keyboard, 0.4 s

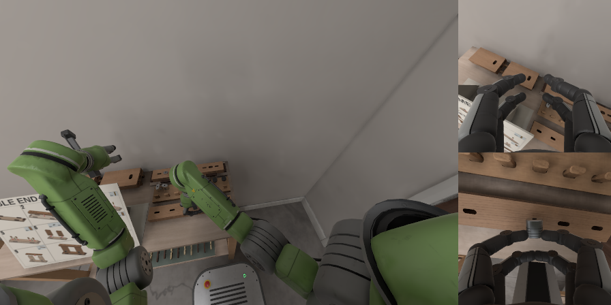R -137 671 255, 2 100 -7, 95 0 32, 17, tips 19 -16 130, 18 17 130, -18 6 130, -18 -6 130. L -431 414 331, -35 71 61, 84 -6 55, 29, tips 18 22 147, 18 -22 147, -18 -22 147, -18 22 147. Base. Camera 1592, 0 75 66, 100 0 0

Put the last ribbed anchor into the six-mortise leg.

R> r17 w8 k1 e11 j3 x15 L> x13 thumb 0 -4 -2 index 0 5 -2 middle 0 5 -2 ring 0 -6 -2
